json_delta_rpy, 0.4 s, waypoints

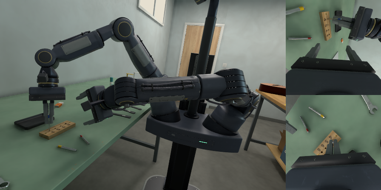R 472 -518 54, 24 22 -94, 67 -74 0, 3. L 418 -411 99, -24 -82 -52, -20 -48 85, 88. Camera 886 -66 331, -93 -25 -26, -28 95 11

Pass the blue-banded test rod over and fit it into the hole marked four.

{"right": {"position": {"x": -0.5, "y": 0.0, "z": -3.4}, "rotation": {"roll": 0.1, "pitch": -0.6, "yaw": -0.1}, "grip": 0.00}, "left": {"position": {"x": 0.1, "y": 0.3, "z": -0.2}, "rotation": {"roll": -0.3, "pitch": 0.0, "yaw": -0.1}}}
